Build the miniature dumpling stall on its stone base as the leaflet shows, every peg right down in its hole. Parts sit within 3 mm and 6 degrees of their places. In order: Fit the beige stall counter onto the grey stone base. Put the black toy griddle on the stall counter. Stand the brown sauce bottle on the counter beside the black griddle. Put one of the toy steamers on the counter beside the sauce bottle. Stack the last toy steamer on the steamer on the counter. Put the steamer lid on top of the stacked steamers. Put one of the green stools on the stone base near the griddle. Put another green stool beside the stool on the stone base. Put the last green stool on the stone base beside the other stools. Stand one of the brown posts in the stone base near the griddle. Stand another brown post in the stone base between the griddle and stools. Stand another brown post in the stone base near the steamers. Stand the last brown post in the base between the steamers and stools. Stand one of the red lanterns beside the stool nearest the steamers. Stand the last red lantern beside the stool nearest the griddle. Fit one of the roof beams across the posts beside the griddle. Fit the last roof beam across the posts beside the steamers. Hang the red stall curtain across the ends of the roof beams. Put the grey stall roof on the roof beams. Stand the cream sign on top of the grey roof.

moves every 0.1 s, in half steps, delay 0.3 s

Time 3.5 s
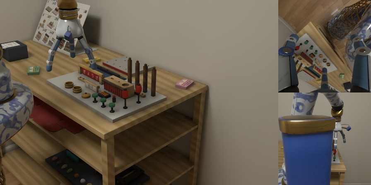C526 R442601521500600501408500538142t500418647i571541647m429541647e367515498

hold
R500494500
R500482500e500482500
R500466500e500464500
R500454500e500456500
R500448500e498458499
R500452500e498458499
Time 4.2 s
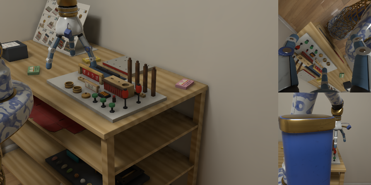C526 R442597521500600501408500538142t500418647i571541647m429541647e367514498

R500458500e500458500
R500460500e500458500
R500462500e502458501
R500474500e504460502
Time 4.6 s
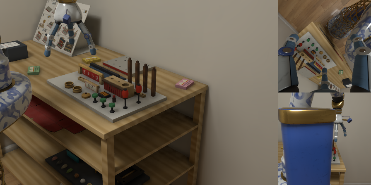C526 R442587521500600501408500538142t500418647i571541647m429541647e367504497

hold
hold
hold
hold
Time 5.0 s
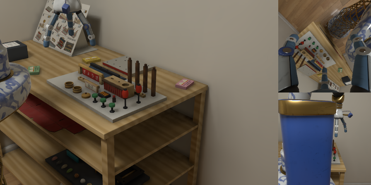C526 R442580521500600501408500538142t500418647i571541647m429541647e367495498

hold
B501501498
B506508490
B514518477
B522528463
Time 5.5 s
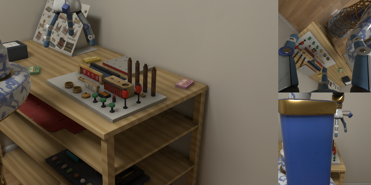C526 R442580521500600501408500538142t500418647i571541647m429541647e367495498

B529535451
B534541443
B537545438
B538546437
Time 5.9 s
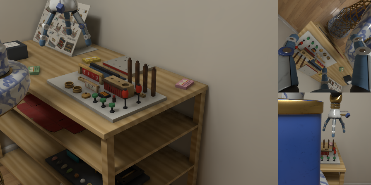C526 R438580524500600501410500544142t500418647i571541647m429541647e362495505

B537544439
R503500499 B533540445
B527533455
B519524468
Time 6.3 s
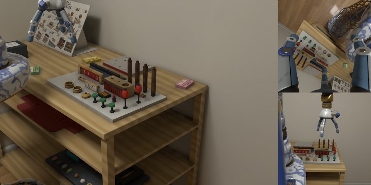C526 R427580532500600501420500560142t500418647i571541647m429541647e349495528

B510513483
hold
hold
hold
